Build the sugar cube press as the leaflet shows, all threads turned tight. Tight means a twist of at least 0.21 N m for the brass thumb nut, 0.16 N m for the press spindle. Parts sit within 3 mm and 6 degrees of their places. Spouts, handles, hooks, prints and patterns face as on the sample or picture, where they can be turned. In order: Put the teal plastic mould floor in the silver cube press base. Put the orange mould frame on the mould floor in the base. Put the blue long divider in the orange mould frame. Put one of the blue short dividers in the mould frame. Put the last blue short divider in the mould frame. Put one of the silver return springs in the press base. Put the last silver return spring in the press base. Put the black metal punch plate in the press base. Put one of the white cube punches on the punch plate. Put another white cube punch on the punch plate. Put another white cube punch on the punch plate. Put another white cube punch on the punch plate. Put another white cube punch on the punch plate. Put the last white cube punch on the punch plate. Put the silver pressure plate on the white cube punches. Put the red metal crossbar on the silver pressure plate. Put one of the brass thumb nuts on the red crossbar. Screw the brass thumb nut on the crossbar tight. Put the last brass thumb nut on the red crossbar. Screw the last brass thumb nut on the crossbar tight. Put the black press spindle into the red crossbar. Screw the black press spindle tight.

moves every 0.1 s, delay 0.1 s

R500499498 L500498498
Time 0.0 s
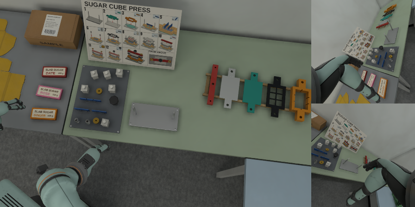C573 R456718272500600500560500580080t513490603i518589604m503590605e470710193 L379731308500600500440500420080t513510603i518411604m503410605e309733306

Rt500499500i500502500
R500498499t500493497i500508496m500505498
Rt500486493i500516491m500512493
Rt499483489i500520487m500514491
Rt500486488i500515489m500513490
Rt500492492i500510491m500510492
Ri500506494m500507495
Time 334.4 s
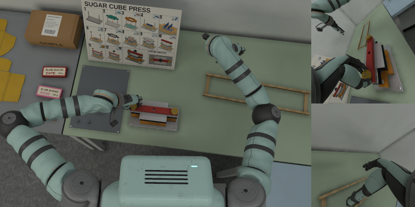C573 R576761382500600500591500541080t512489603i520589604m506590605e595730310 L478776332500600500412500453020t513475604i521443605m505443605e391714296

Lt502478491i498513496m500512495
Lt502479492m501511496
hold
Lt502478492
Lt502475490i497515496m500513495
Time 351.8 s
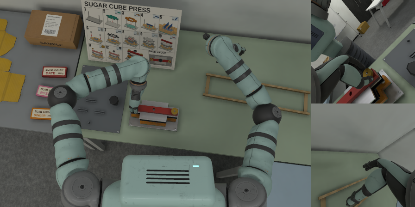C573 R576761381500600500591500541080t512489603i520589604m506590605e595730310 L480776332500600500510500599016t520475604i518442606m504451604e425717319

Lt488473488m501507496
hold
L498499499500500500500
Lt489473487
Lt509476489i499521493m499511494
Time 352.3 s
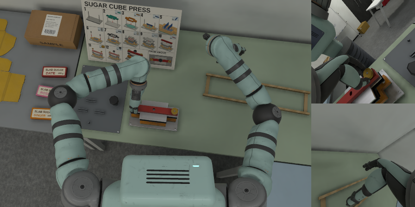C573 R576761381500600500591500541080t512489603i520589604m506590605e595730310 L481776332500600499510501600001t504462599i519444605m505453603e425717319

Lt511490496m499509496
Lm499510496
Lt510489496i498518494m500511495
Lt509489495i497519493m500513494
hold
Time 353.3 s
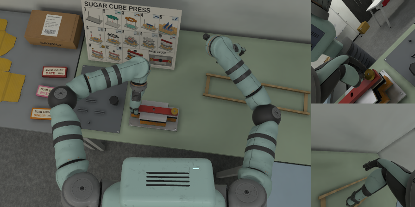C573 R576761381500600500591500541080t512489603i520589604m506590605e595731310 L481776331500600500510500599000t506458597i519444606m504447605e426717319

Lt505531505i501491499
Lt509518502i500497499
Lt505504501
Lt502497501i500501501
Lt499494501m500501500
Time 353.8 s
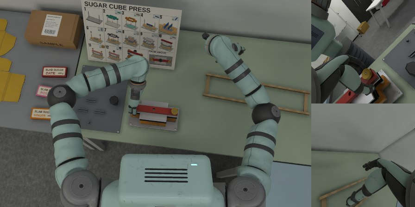C573 R576761382500600500591500541080t512489603i520589604m506590605e595730310 L480776332500600500510500599043t513490604i520435605m505435606e425717319

hold
Li500501500
Lt500499500
L499496499
L498488499501501500500
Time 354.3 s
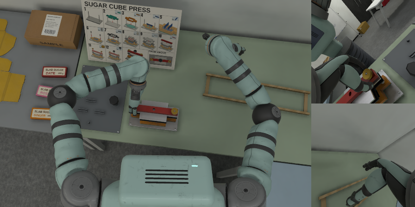C573 R576761382500600500591500541080t512489603i520589604m506590605e595730310 L480776332500600500510500599037t513485604i520436606m505436606e425716319

L496483500501499500500t500504500i500496500m500496500
L493487502500492500500t500507500i500493500m500493500
L490492504500487500500i500494500
L488497505500484500500
L488499505500482500500
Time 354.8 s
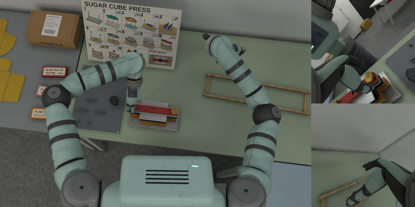C573 R576761381500600500591500541080t512489603i520589604m506590605e595730310 L476771334500600501497499600049t512491604i520430606m505430606e419713317

L488500505500482500500
L488499504500482500500
L488499504500482500500
L488500504500483500500
L488500505500483500500
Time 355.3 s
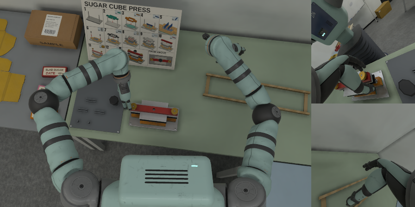C573 R576761381500600500591500541080t512489603i520589604m506590605e595730310 L470771337499600500463500593050t512492604i520429606m505429606e410714312

L488500505500482499500
L488499505501482499500
L488499505501482500500
L489500505500482500500
L489501504500482500500
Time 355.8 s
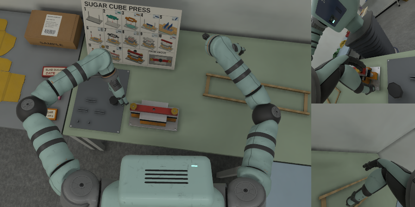C573 R576761381500600500591500541080t512489603i520589604m506590605e595730310 L463772341500600501434499575050t512492604i520429606m505429606e401714306

L489502504500482500500
L489504504500483500500
L489509505500486500500e492501492
L490516505500489500500
L493526503501494500500
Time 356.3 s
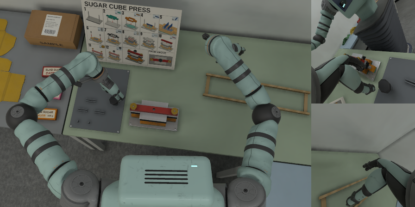C573 R576761381500600500591500541080t512489603i520589604m506590605e595730310 L457776344500600500414500551050t512492604i520429606m505429606e396715301

L496532500
L499526500
L500516500
L501508498
L501502498
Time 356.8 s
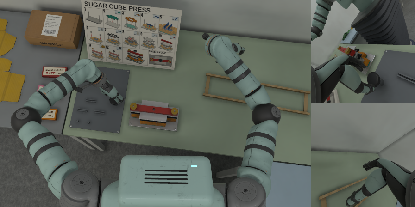C573 R576761382500600500591500541080t512489603i520589604m506590605e595730310 L455789345500600500412500548050t512492604i520429606m505429606e397722301

hold
hold
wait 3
L500505499
L500511499
L501513499
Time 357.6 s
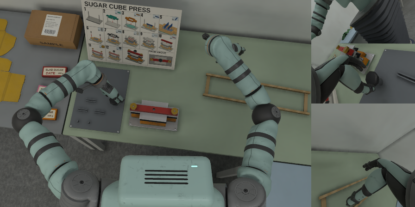C573 R576761381500600500591500541080t512489603i520589604m506590605e595730310 L455792344500600501412500548050t512492604i520429606m505429606e398724301

L501511499
L500506499
hold
hold
Lt500496500i500502500m500503500
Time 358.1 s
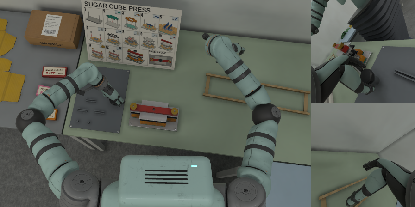C573 R576761381500600500591500541080t512489603i520589604m506590605e595730310 L455796344500600501412500548050t512492604i520429606m505429606e398726301

Lt500494500i500504500m500505500
Li500504500m500505500
Lt500495500i500505500m500506500
Lt500496500i500505500m500506500
Lt500501500i500505500m500503500
Li500503500m500500499
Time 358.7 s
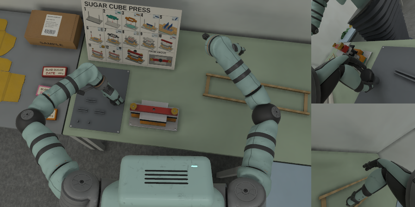C573 R576761382500600500591500541080t512489603i520589604m506590605e595730310 L455796345500600501412500548038t513487605i520436606m505436606e398726301

Lt500493499i500502499m500504498
Lt501485498i500504499m500507498
Lt501484497i499505499m500507498
Li499506499m500507498
Li499507499m500508498
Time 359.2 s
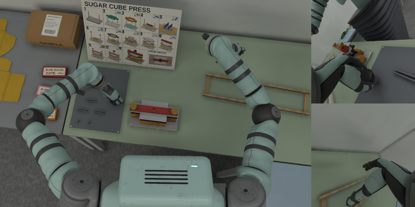C573 R576761382500600500591500541080t512489603i520589604m506590605e595730310 L455796345500600501412500548036t513485604i520437605m505437605e398726301

hold
hold
L501496499
L501493499
L500487499
L500479499
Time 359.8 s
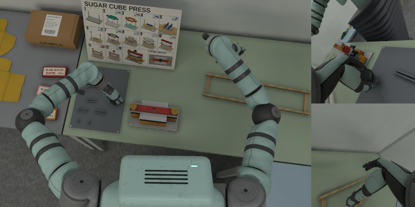C573 R576761382500600500591500541080t512489603i520589604m506590605e595730310 L455794345500600501412500548036t513486604i520437605m505437605e398725301

L502466498e497479503
L505457497499499500500
L511456495499494500500t501484497m500509498
L517459493500488500500t501483497i499508499
L523464491500484500500
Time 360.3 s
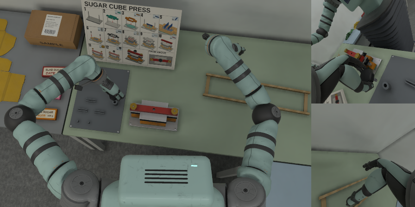C573 R576761382500600500591500541080t512489603i520589604m506590605e595730310 L460773343499600501408499540035t513485604i520437605m506437605e394713300

L528468489500482499500
L531473488500482499500
L533477488500482500500
L536482487500482500500
L538488486500481499500e512486510
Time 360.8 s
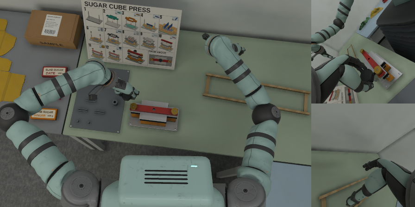C573 R576761381500600500591500541080t512489603i520589604m506590605e595730310 L477760337499600501400499506035t513485604i520438606m506437605e395704301

L539494486500481499500e516486513
L538500486500482499500
L536505486500483499500
L532508488500484500500
L521510492500489500500
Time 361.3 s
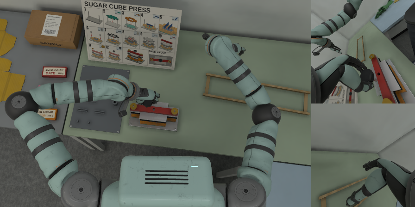C573 R576761381500600500591500541080t512489603i520589604m506590605e595730310 L497761330499600500404499473035t513485604i520438606m506437605e406699309

L511510495500495499500
L504507497500498499500
hold
L500500499
L500499499
